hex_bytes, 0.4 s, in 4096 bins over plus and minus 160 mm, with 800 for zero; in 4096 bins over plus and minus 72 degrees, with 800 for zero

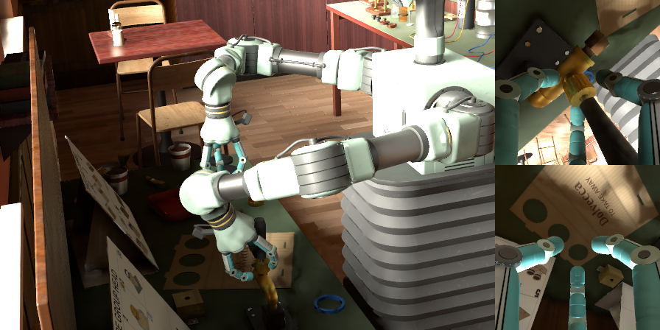R -108 727 1751, 0 100 1, 25 1 -97, 36, tips 0 -26 146, 23 13 147, -23 13 147. L -32 827 1480, 42 87 28, -11 -25 96, 45, tips 0 31 147, 26 -15 147, -26 -15 146. Base. Camera 952, -3 37 93, 100 7 0

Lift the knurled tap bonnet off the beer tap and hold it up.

8037F7800800800800BE880080080080080080080080080080884D7FBA0B6C6C19AED800800800800800800800800800800800800
